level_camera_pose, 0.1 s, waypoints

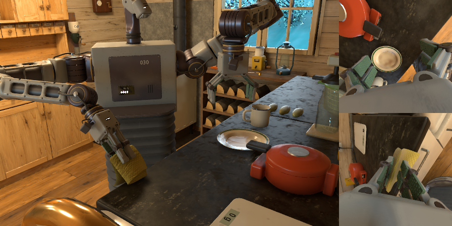R -146 414 772, 56 71 -43, -56 71 44, 21. L 187 276 879, 0 100 0, -99 0 -12, 112. Camera 1383, -1 34 94, 100 3 0
R463603443556571457444571544021 L547569470500600500401500488112

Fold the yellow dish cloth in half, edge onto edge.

R468598440555572458443569544020
